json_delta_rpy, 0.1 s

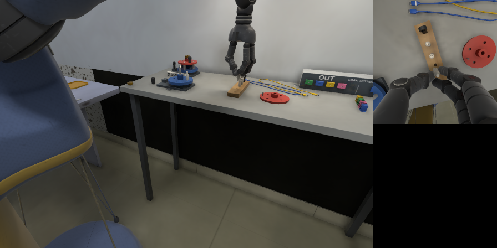R 770 -212 946, 0 0 -100, -9 -100 0, 0, tips 0 -11 176, 15 16 179, -15 4 175. Base. Camera 34 -637 1152, 62 62 -48, 70 -71 -2

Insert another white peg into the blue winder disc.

{"arm": {"position": {"x": -2.3, "y": 4.1, "z": 16.6}}}
